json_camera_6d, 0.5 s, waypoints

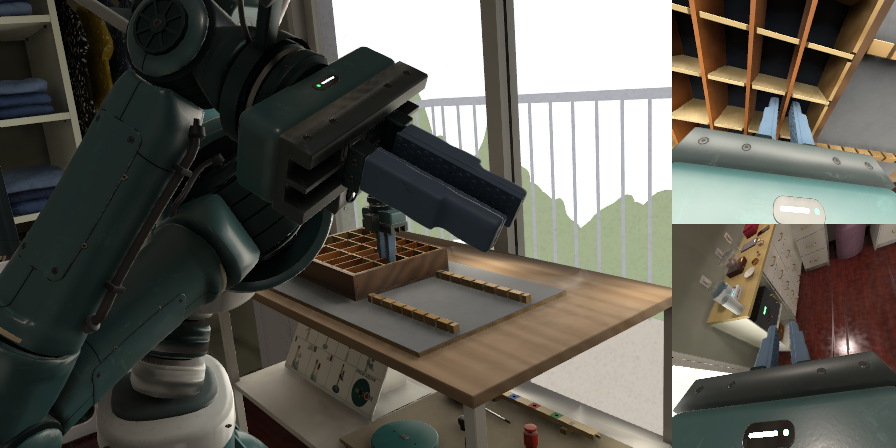R 76 -7 321, 80 49 -36, -59 49 -64, 15. L 117 82 1452, 10 97 22, 52 14 -84, 16. Base. Camera 479, -11 -97 -23
{"right": {"position": [0.076, -0.007, 0.321], "rotation": [0.139, -0.722, -0.678, -0.589, 0.490, -0.643], "gripper": 0.015}, "left": {"position": [0.117, 0.082, 1.452], "rotation": [0.848, -0.197, 0.492, 0.521, 0.143, -0.841], "gripper": 0.016}, "base": [0.000, 0.000, 0.000]}

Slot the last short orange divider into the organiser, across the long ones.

{"right": {"position": [0.076, -0.006, 0.321], "rotation": [0.140, -0.722, -0.678, -0.588, 0.490, -0.643], "gripper": 0.015}, "left": {"position": [0.111, 0.039, 1.440], "rotation": [0.848, -0.196, 0.493, 0.522, 0.142, -0.841], "gripper": 0.016}, "base": [0.000, 0.000, 0.000]}
